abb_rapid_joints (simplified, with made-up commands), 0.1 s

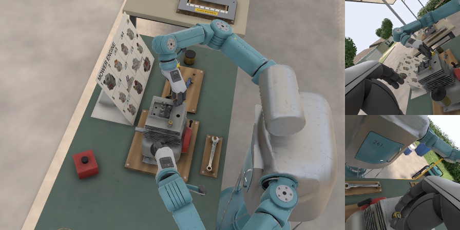R joints 115 38 -81 87 134 -93 -68, 476 -136 1020, 0 1 -100, -57 82 1, 13, tips 15 33 124, 21 61 125, 5 61 125. L joints 106 65 -54 105 123 -73 -20, 480 211 1127, 13 -32 -94, -35 87 -34, 82, tips 15 2 125, 21 -96 126, 4 -96 125. Torso joints 186. Base. Camera 459 779 2169, 1 -59 -81, -99 -14 9
T_ROB_R: MoveAbsJ [114.8,37.7,-81.0,86.6,133.6,-93.3,-68.2], v10, fine, tool0;
T_ROB_R: g_MoveTo 12.8;
T_ROB_R: Set_thumb [15.1,33.2,124.1];
T_ROB_R: Set_index [21.0,60.9,125.4];
T_ROB_R: Set_middle [4.6,61.2,125.1];
T_ROB_L: MoveAbsJ [106.1,65.0,-53.8,105.0,123.1,-72.8,-19.9], v10, fine, tool0;
T_ROB_L: g_MoveTo 82.4;
T_ROB_L: Set_thumb [15.0,1.8,124.6];
T_ROB_L: Set_index [20.7,-95.6,125.7];
T_ROB_L: Set_middle [4.1,-95.7,125.5];
Set_torso [186.0];
Set_base [0.0,0.0,0.0];

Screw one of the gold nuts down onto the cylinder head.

T_ROB_R: MoveAbsJ [114.6,28.4,-81.4,76.5,134.7,-109.2,-89.9], v500, fine, tool0;
T_ROB_R: g_MoveTo 13.0;
T_ROB_R: Set_thumb [14.9,33.1,124.1];
T_ROB_R: Set_index [20.9,60.3,125.3];
T_ROB_R: Set_middle [4.6,61.3,125.1];
T_ROB_L: MoveAbsJ [106.2,64.9,-53.8,105.0,123.2,-72.8,-19.8], v20, fine, tool0;
T_ROB_L: Set_thumb [15.0,2.2,124.8];
T_ROB_L: Set_index [20.7,-95.8,125.7];
T_ROB_L: Set_middle [4.1,-96.2,125.5];
